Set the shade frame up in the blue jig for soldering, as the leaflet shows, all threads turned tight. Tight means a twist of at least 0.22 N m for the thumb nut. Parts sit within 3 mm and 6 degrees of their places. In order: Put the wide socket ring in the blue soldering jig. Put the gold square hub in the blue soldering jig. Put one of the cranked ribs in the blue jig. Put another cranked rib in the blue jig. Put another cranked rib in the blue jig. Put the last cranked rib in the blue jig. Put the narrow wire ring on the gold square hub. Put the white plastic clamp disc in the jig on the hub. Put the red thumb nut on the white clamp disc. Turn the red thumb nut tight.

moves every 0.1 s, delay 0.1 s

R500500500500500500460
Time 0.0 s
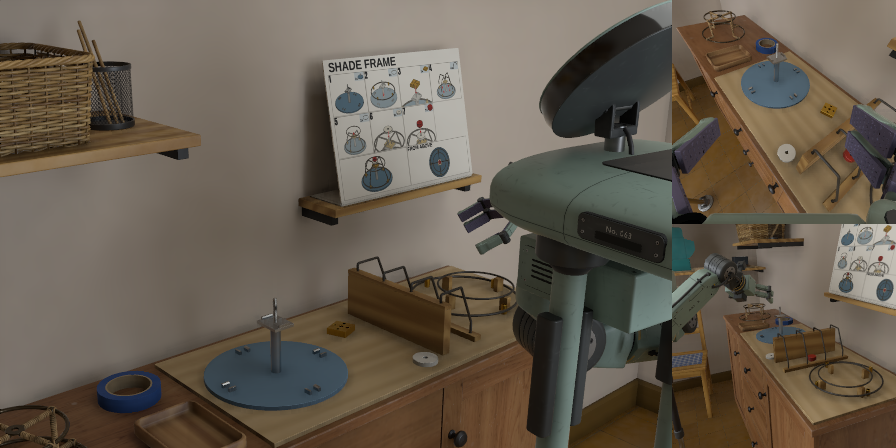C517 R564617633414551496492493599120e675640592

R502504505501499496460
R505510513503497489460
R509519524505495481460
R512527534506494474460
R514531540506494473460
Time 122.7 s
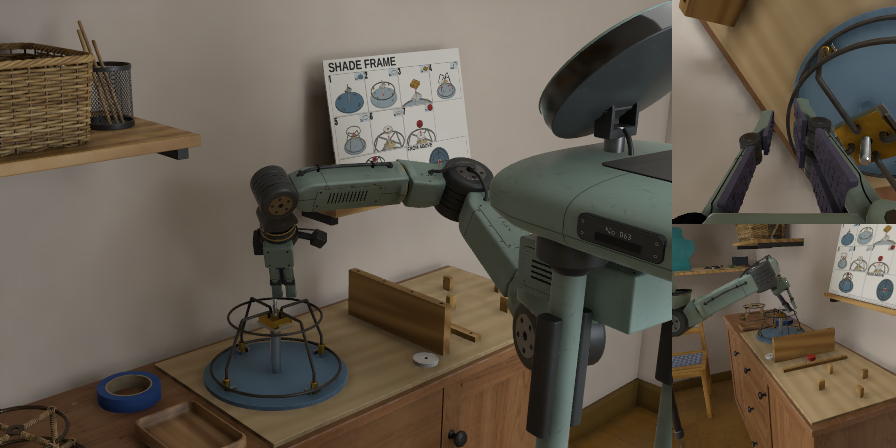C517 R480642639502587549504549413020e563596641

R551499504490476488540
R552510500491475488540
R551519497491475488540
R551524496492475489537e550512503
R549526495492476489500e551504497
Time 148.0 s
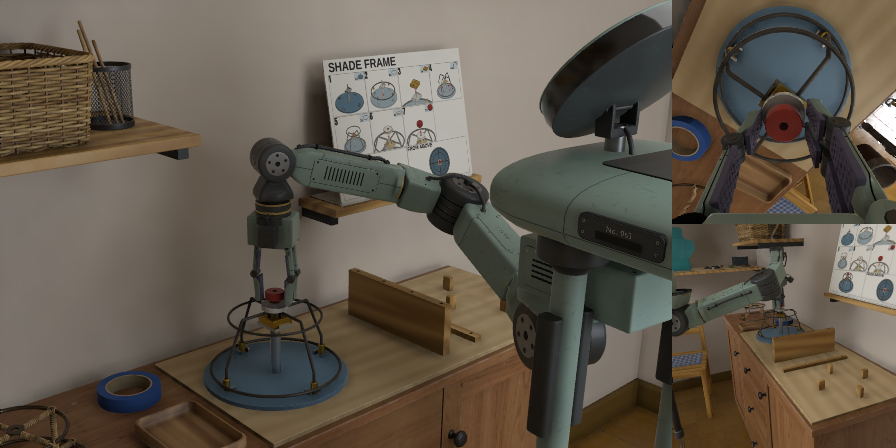C517 R475640621500600500599500489045e559606643

R500500500500449500500
R500499500500448500500e498505501
R500500500500449500500e501495499
R500500500500449500500e500496499
R500500500500449500500
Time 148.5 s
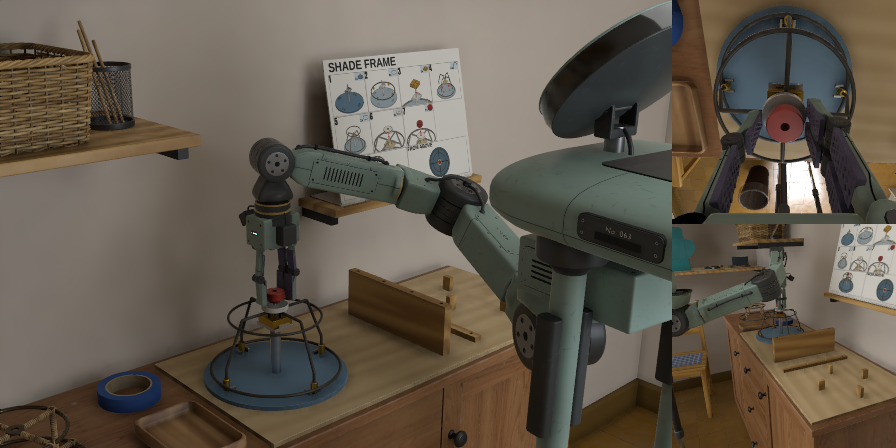C517 R475641621500600500564500577045e559605643

R500501500500453500500e496510502
R500501500500470500500
R500499499500490500500
hold
R500500500500500500460
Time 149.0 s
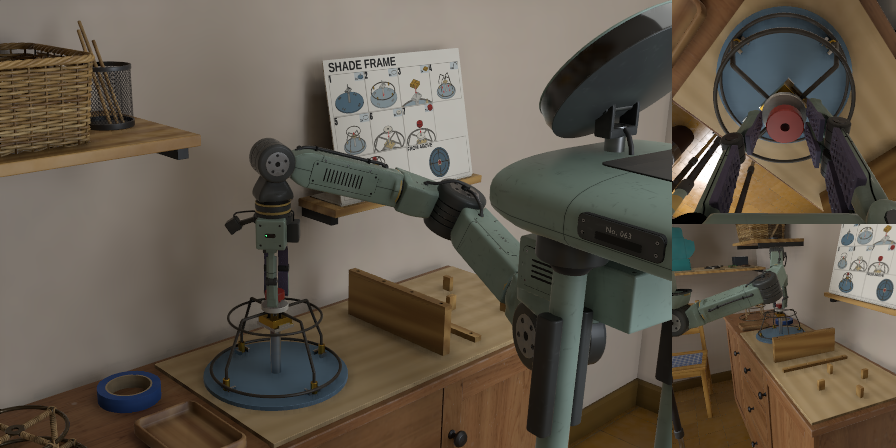C517 R475640621500600500504500600045e558608644

R500500501500501500460
R500500500500501500460
R500501500500500500463
hold
hold
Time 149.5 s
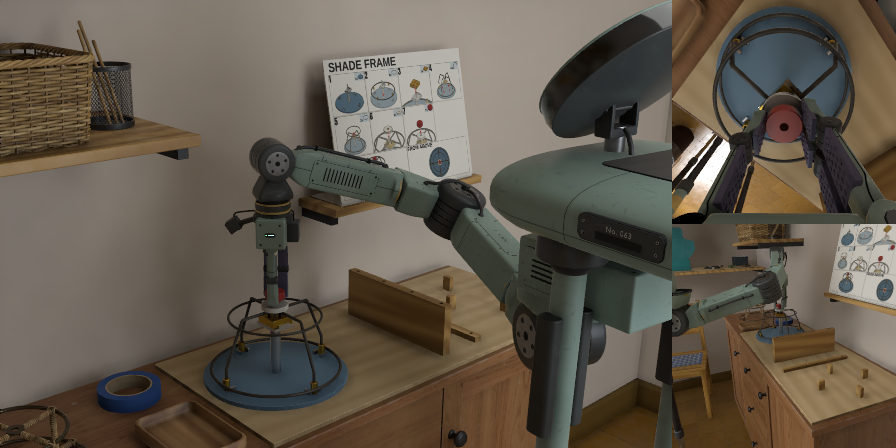C517 R475640622500600500505500600034e558608644

hold
hold
hold
hold
R500501499500522500500
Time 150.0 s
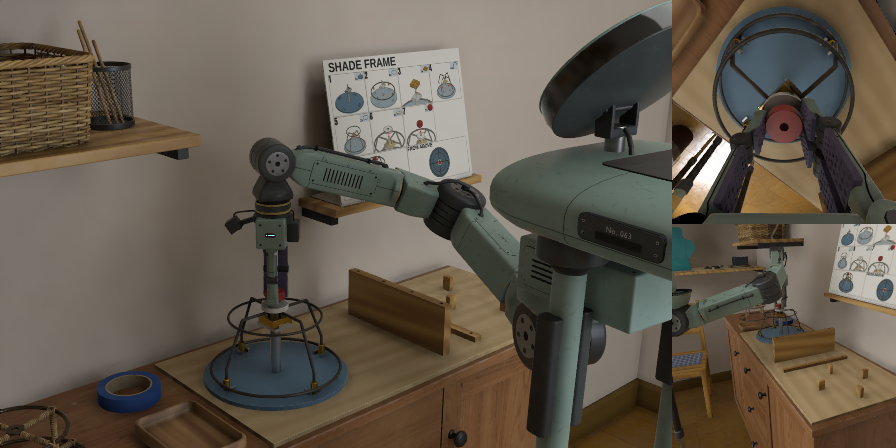C517 R475640622500600500504500600033e558608644

R500501499500543500500e503491498
R500501499500552500500
R500501499500552500500e505487497
R500501499500553500500
R500501499500551500500e505488497
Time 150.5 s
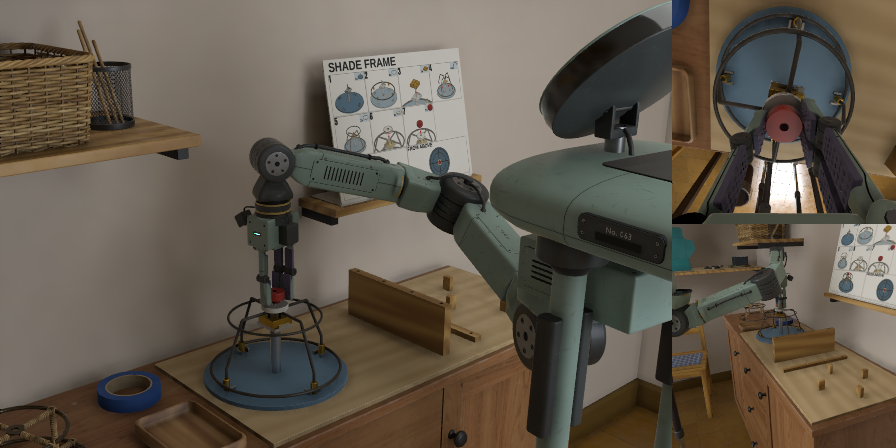C517 R475640622500600500568500573033e559603643

R500501499500551500500
R500501499500551500500e504486495
R500501499500551500500
R500501499500551500500
R500501499500551500500e500499500
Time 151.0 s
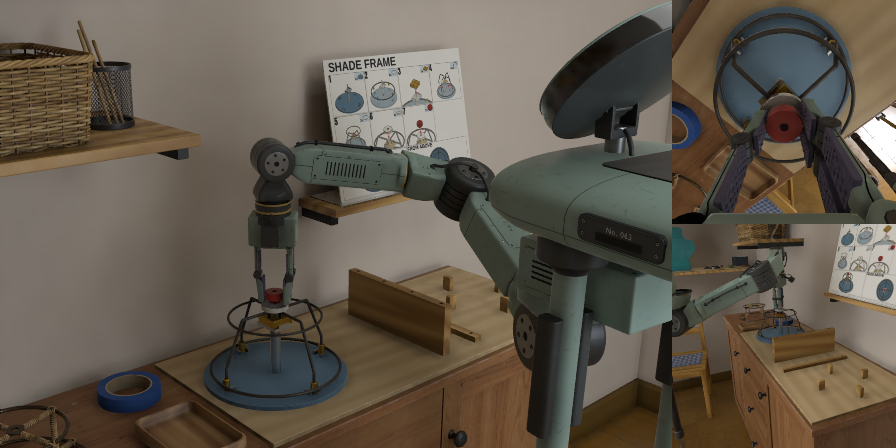C517 R475641622500600500599500485033e562597640

R500501499500552500500
R500501499500552500500e499503501
R500501499500549500500
R499501499500538500500
R499501499501524500500
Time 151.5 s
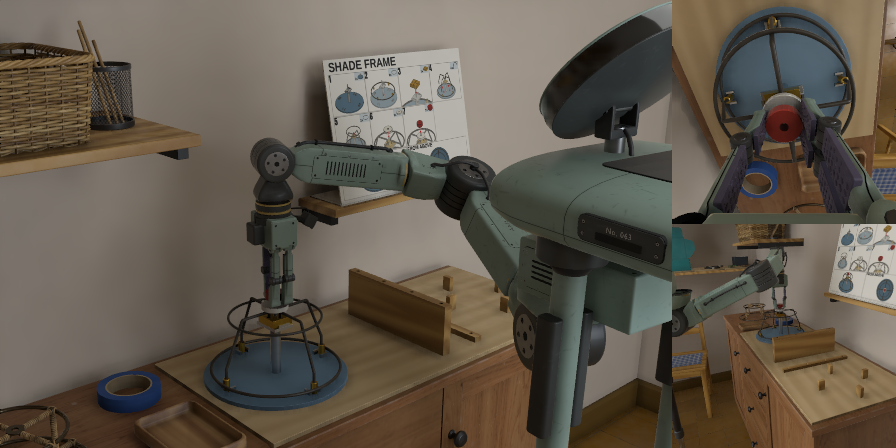C517 R475641622500600500545500411033e562596640

R499501499501518500500e499502501
R499501499500517500500e498508503
R499501499500517500500
R499501499501517500500
R499501499501517500500
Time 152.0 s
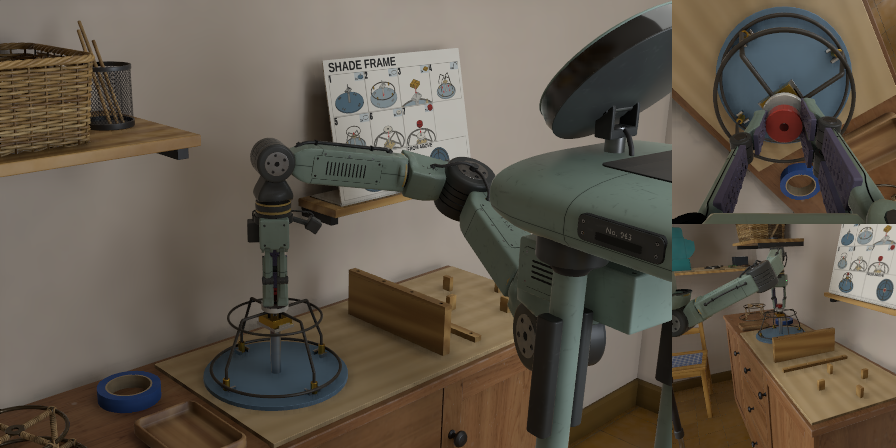C517 R475641622500600500508500400033e562597641

R499501499500517500500
R499501499501517500500
R499501499501516500500e499502501
R499501499501517500500e498507503
R499501499501519500500
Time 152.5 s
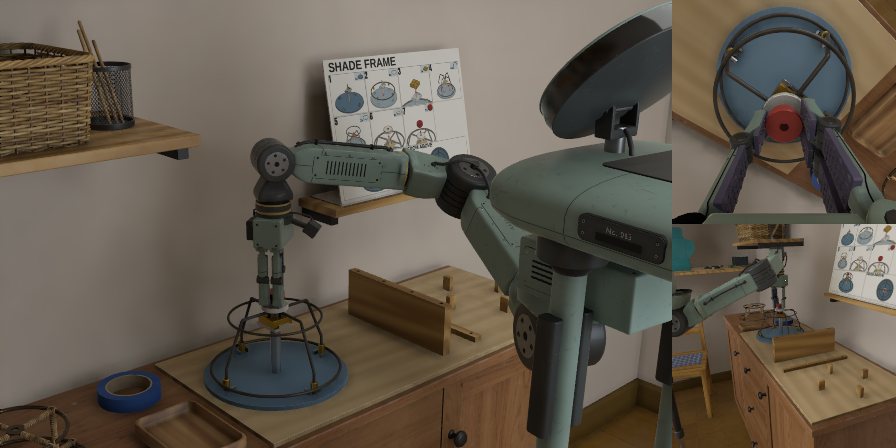C517 R475641622500600500476500403033e562596640

R499501499500531500500
R499501499500544500500e500498499
R499501499501550500500
R499501499501551500500
R499501500500551500500e499502501
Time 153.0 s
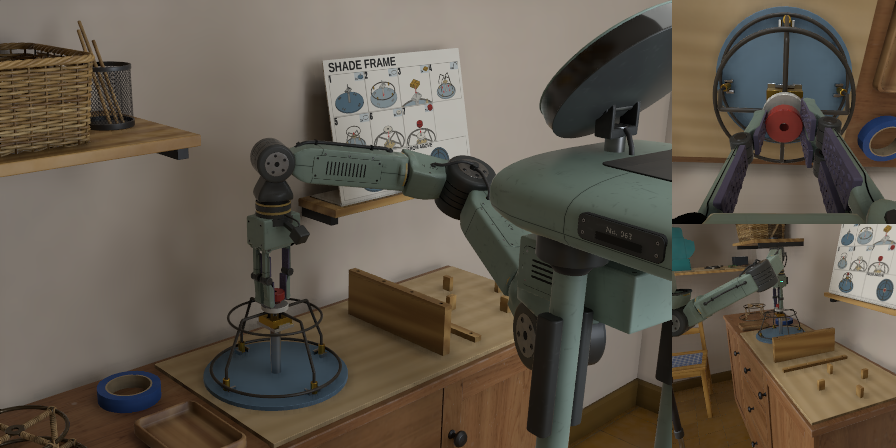C517 R475641622500600500422500438033e562596640

R500501500500551500500
R500501500501551500500e499503501
R500501500501551500500
R500501500500551500500
R500501500500547500500
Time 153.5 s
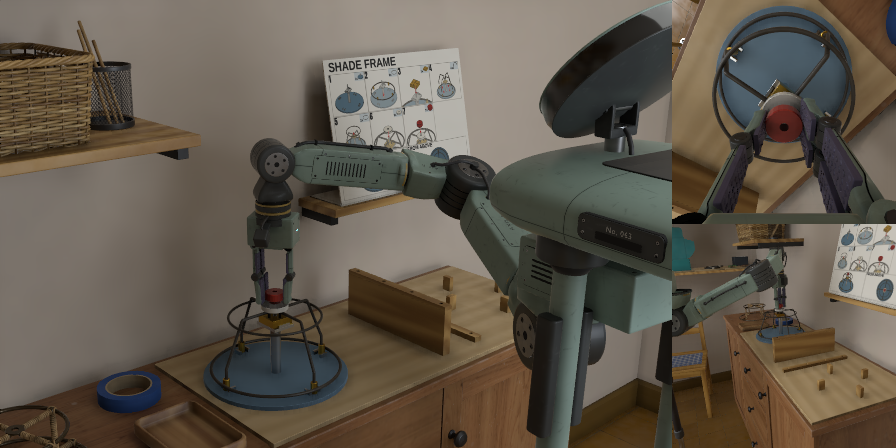C517 R475641621500600500405500530033e562596640

R500501500500530500500
hold
hold
hold
R500501500500500500511
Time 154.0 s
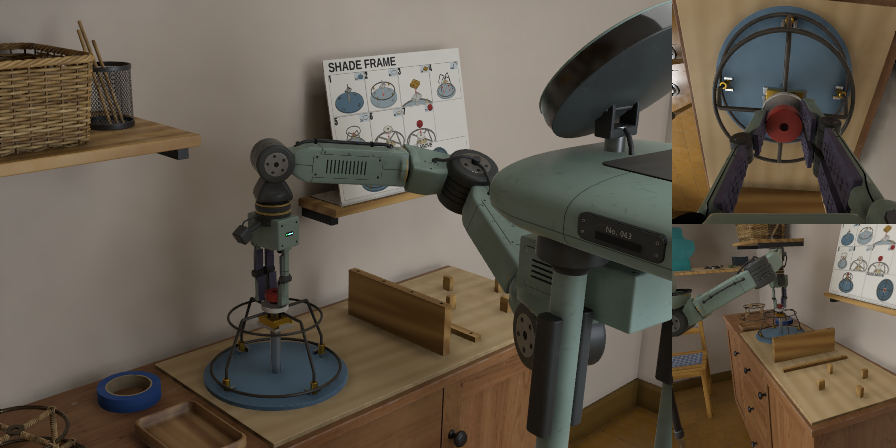C517 R475641622500600500428500569033e563593639

hold
R500500500
hold
R500499500500488500500
R500500500500468500500
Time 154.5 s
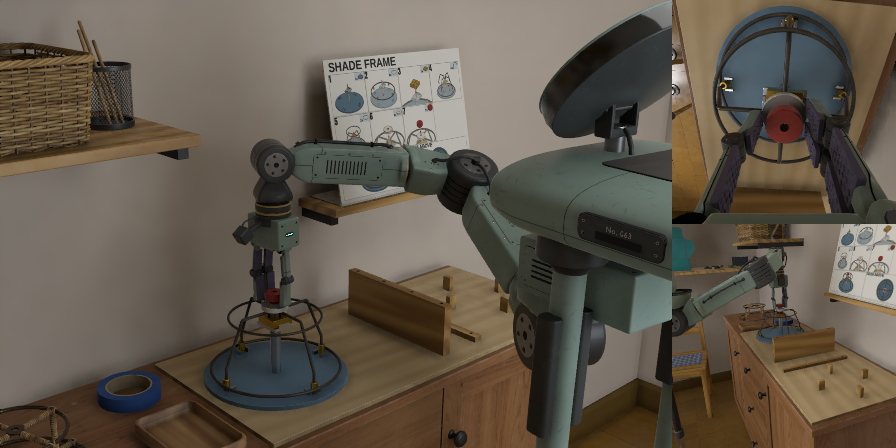C517 R475641621500600500428500569044e563593639

R500501500500454500500e496513505
R500500500500449500500
R500500499500448500500
R500500500500449500500e495511503
R500500500500449500500
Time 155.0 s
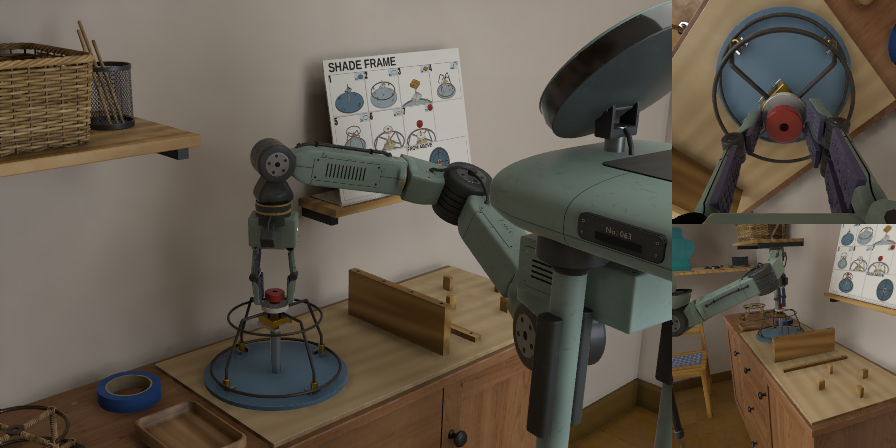C517 R475641621500600500400500496044e561600642

R500500500501449500500
R499501500501449500500e495510502
R500500500500449499500
R500500500500449499500e500497499
R500501500500450500500e502495499
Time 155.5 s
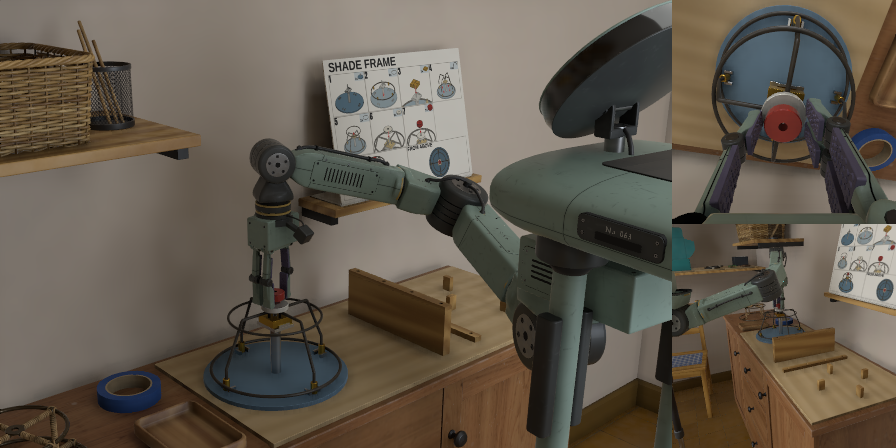C517 R475641621500600500447500415044e558606643

R500499500500449500500e500501500
R500500500500449500500e501497499
R500501500500448500500e500496499
R500500500500448500500
R500500500500450500500e499500500
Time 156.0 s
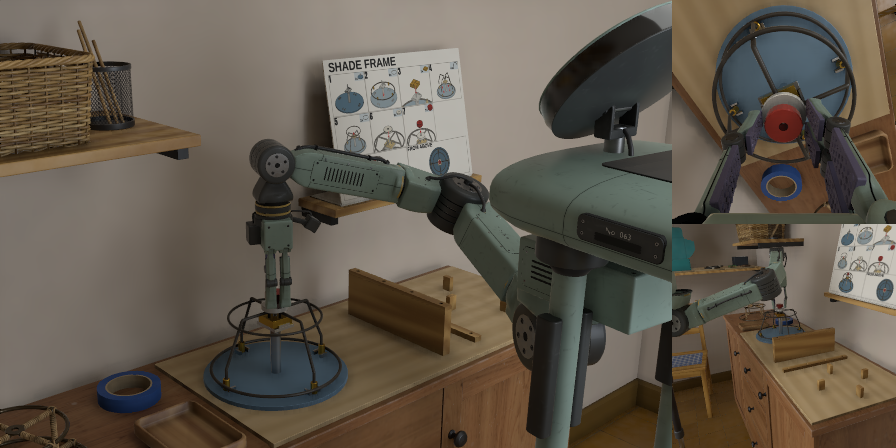C517 R475641621500600500540500408044e559605643

R500500501500448500500e501496499
R501499500500448500500
R500500499500449500500e501499500
R500501500500448500500e501494499
R500499500500449500500
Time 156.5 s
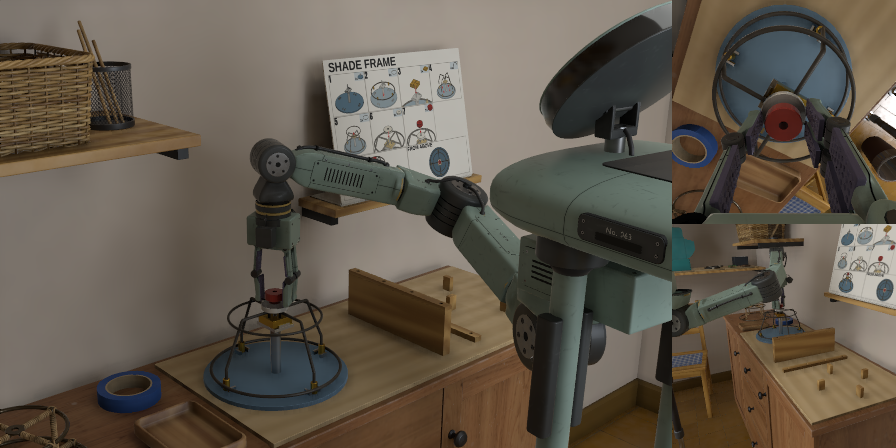C517 R475641621500600500598500480044e559605643

R500500500500449500500e498502500
R500501501500449500500e502496499
R500500500500450500500e500500500
R500500500500448500500e498505501
R500500500500449500500e501497499
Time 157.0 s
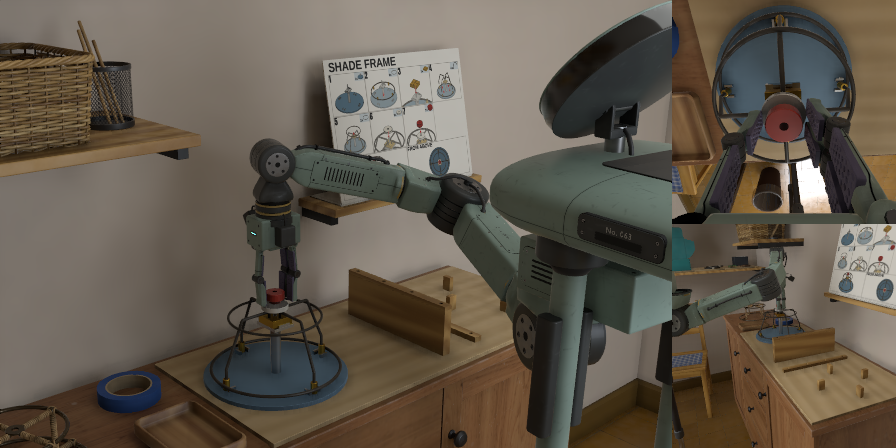C517 R475641621500600500572500569044e559605643

R500500500500449500500e501497499
R500499500500460500500
R500500500500481500500
hold
hold
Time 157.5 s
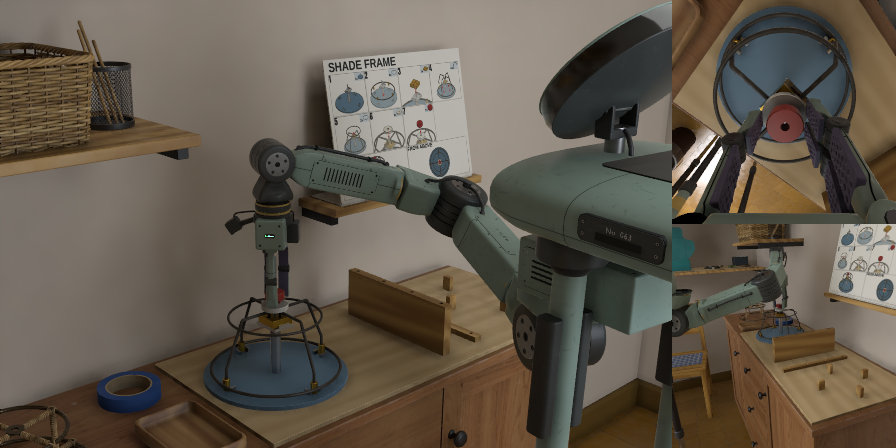C517 R475641621500600500506500600044e559606643

R500500500500500500460
R500500500500500500460
R500500500500500500460
R500500500500500500463
hold
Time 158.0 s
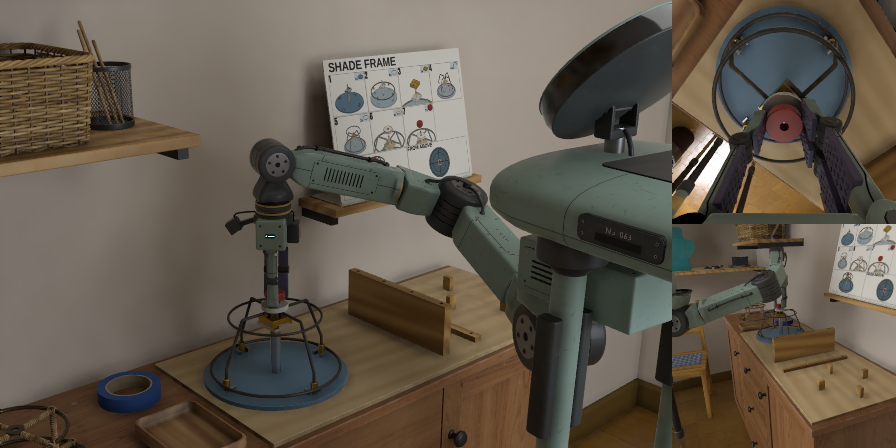C517 R475641622500600500506500600034e559606643

hold
hold
hold
hold
hold
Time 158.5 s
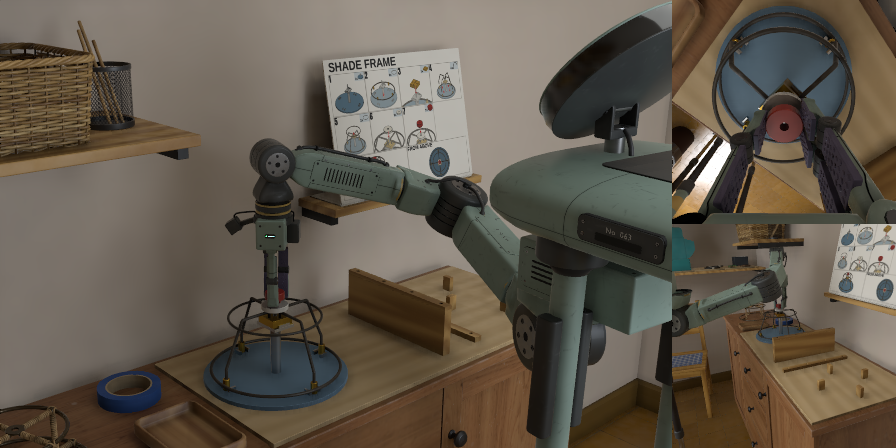C517 R475641622500600500506500600033e559606643

R500500500500522500500e502494499
R500500500500543500500
R500500500500550500500e504488497
R500500499500551500500
R500500499500551500500e504486496
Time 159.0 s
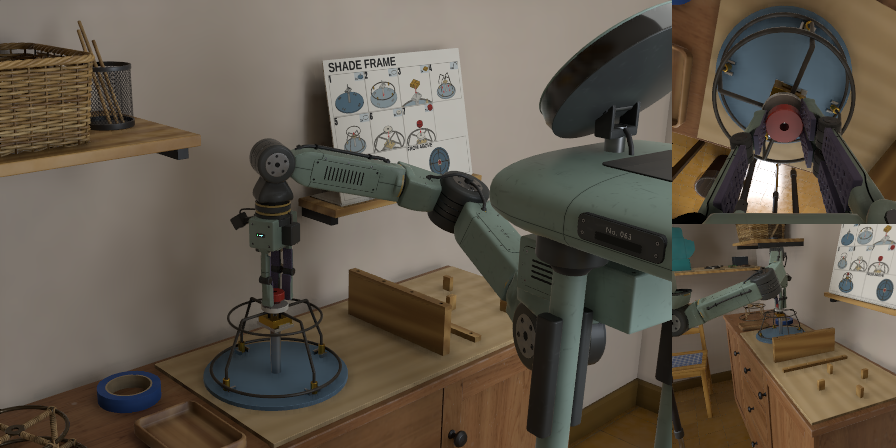C517 R475641622500600500554500584033e560603643

R500500499500551500500
R500500499500551500500e504486495
R500500499500552500500
R500500499500552500500e501498499
R500500499500549500500
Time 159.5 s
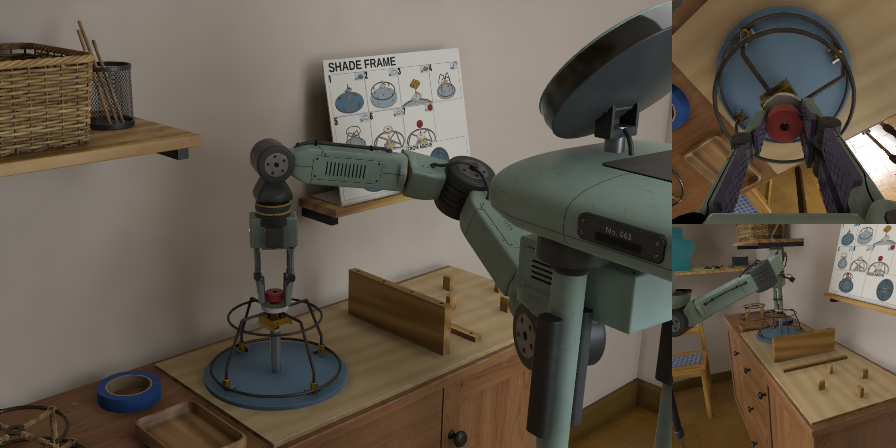C517 R475641622500600500600500503033e562596640

R500500499500536500500
R500500499500524500500
R500500499500518500500e500501501
R500500499500517500500e498507503
R500500499501517500500
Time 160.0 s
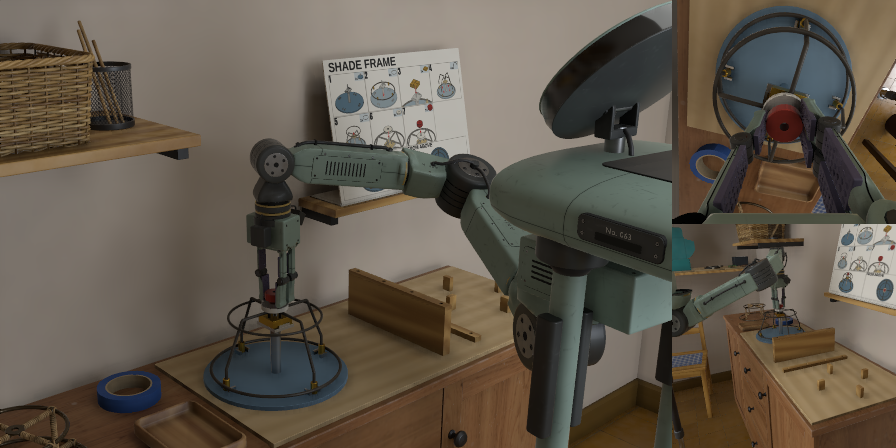C517 R475641622500600500583500444033e562596640

R500500499501516500500
R500500499500517500500
R500500499500517500500
R500500499500517500500
R500500499500517500500e500502501
